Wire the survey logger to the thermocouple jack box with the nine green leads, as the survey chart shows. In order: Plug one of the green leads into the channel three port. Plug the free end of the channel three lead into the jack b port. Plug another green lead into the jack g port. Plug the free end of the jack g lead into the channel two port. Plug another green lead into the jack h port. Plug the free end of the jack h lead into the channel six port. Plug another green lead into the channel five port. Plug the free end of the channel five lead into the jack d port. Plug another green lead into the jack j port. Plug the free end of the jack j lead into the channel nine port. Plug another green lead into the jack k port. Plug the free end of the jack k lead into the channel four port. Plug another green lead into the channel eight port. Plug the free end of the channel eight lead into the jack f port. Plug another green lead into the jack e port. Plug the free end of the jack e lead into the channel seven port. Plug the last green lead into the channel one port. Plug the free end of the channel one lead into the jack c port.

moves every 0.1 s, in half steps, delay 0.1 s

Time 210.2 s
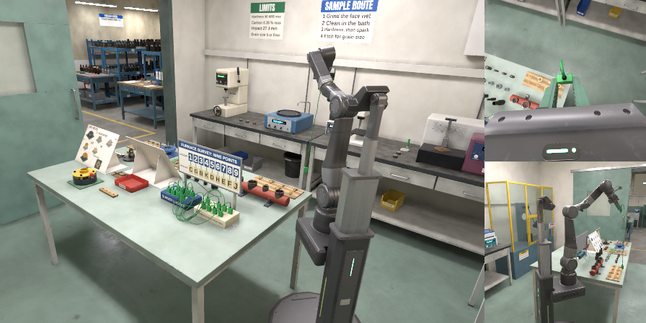C521 R618564708515582556597500474024e615566600

R628502465498532499500
R628500465498532499500
R628502465501530498500
R628502465501530498500
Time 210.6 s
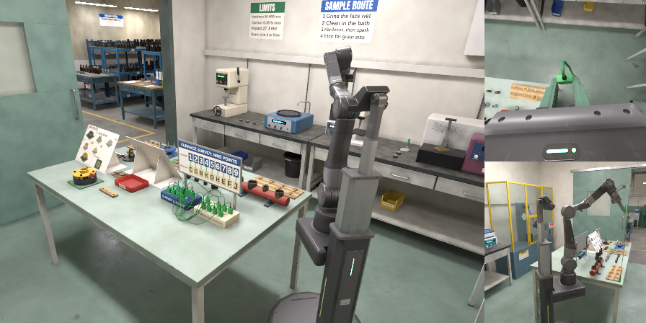C521 R646564700526582550588501453024e616566596

R628500463499532497500
R628500465499532497500
R625502466501530498500
R626502464501528498500
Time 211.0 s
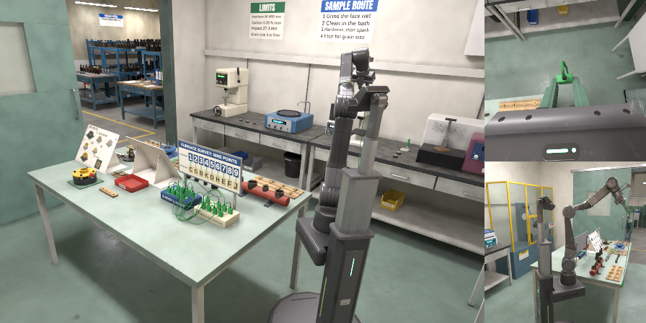C521 R673565692537582543576500435024e616566598

R628502465498524499500
R627502467498520499500
R627502467501516498500
R625500466501512498500
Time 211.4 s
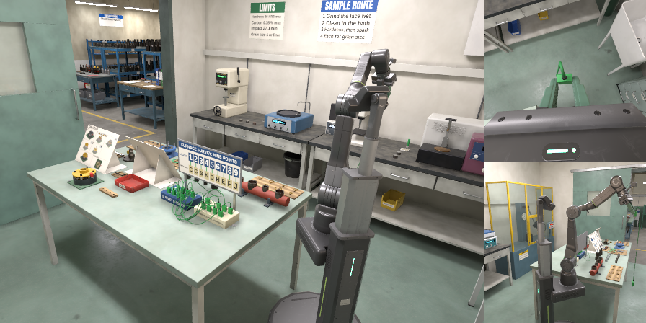C521 R700565685543582536564500423024e620567606

R623500465501508498500
R618502468
R606502468499502497500
R582500475
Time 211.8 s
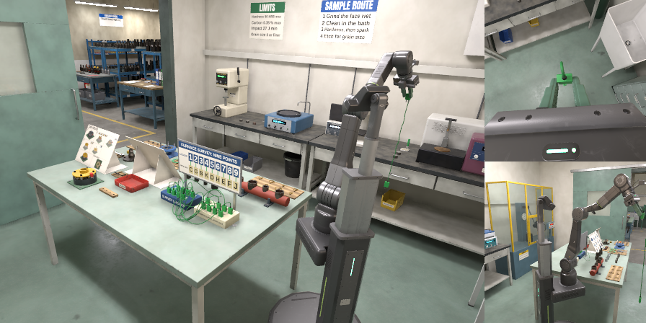C521 R726566677545582535560500420024e633569615

R540498488
hold
hold
R496498499
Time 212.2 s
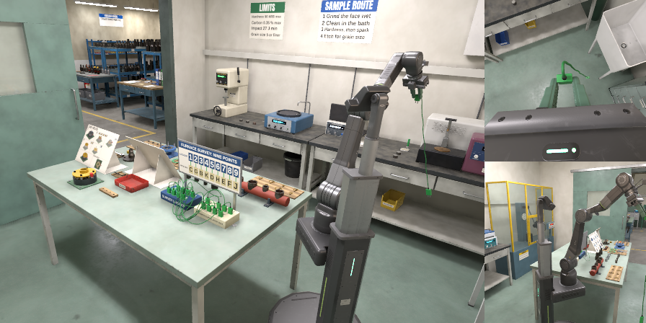C521 R734566675546582534560499420024e641572619

hold
hold
R496500501
R494500500
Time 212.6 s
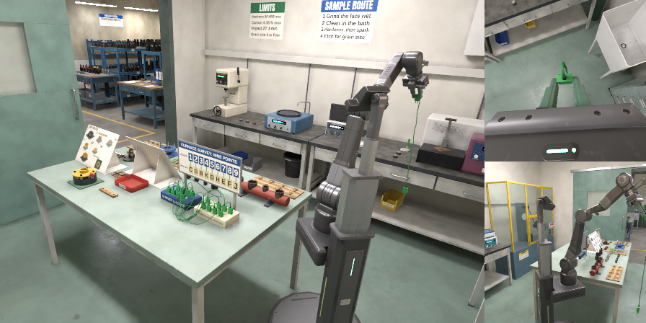C521 R734566675546582534560499420024e641572619

hold
hold
hold
hold
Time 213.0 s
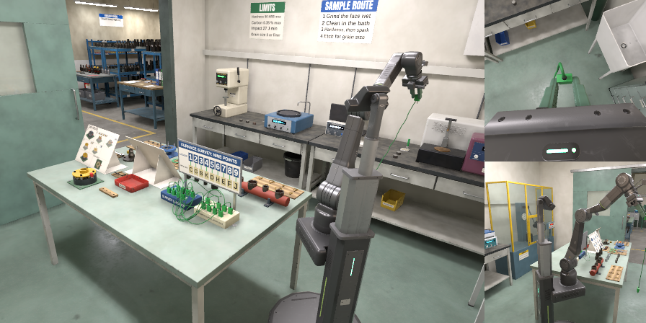C521 R734566675546582534560499420024e640572619

hold
R517500493
R536500487
R531500489
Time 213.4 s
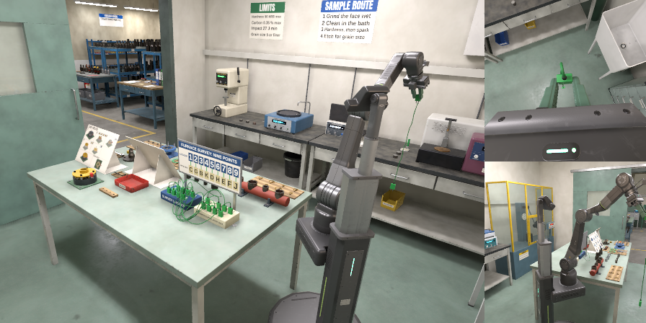C521 R736566674546582534560499420024e641572620

hold
hold
hold
hold
